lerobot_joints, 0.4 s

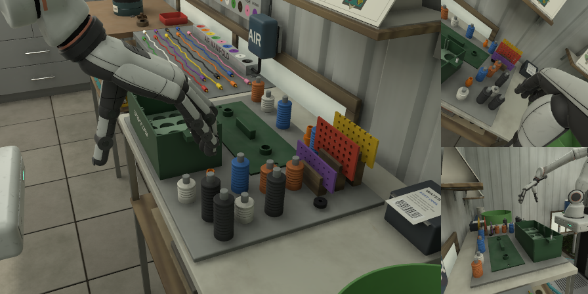R joints 40 -21 133 21 51 -74, 424 -175 254, 0 0 -100, 100 0 0, 136, tips 21 -16 175, 30 148 177, 6 149 178, -18 150 173, -40 147 146. Torso joints 518. Base. Camera 321 -763 612, 30 80 -52, 94 -35 0
{"j1.pos": 40.4, "j2.pos": -21.3, "j3.pos": 133.3, "j4.pos": 21.1, "j5.pos": 50.8, "j6.pos": -74.0, "grip.pos": 100, "thumb_x.pos": 21.2, "thumb_y.pos": -15.5, "thumb_z.pos": 175.3, "index_x.pos": 29.9, "index_y.pos": 148.5, "index_z.pos": 177.0, "middle_x.pos": 5.6, "middle_y.pos": 149.2, "middle_z.pos": 177.9, "ring_x.pos": -17.8, "ring_y.pos": 149.7, "ring_z.pos": 172.7, "little_x.pos": -39.9, "little_y.pos": 147.0, "little_z.pos": 145.9, "t1.pos": 518.2, "forward.pos": 0.0, "left.pos": 0.0, "turn_left.pos": 0.0}

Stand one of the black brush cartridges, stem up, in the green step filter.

{"j1.pos": 40.4, "j2.pos": -21.3, "j3.pos": 133.4, "j4.pos": 21.1, "j5.pos": 50.7, "j6.pos": -74.0, "grip.pos": 100, "thumb_x.pos": 21.2, "thumb_y.pos": -15.5, "thumb_z.pos": 175.3, "index_x.pos": 29.9, "index_y.pos": 148.4, "index_z.pos": 177.0, "middle_x.pos": 5.6, "middle_y.pos": 149.1, "middle_z.pos": 178.0, "ring_x.pos": -17.8, "ring_y.pos": 149.7, "ring_z.pos": 172.7, "little_x.pos": -39.9, "little_y.pos": 147.0, "little_z.pos": 145.9, "t1.pos": 474.0, "forward.pos": 0.0, "left.pos": 0.0, "turn_left.pos": 0.0}
